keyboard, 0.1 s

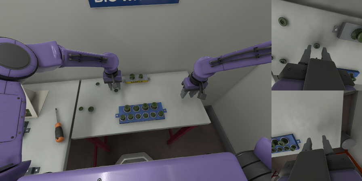R 272 545 332, 0 100 0, 99 0 11, 38. L -124 595 416, 0 100 0, 99 0 11, 38. Base. Head -6 57. Camera 637, 0 84 55, 100 0 0

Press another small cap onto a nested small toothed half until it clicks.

L> f7
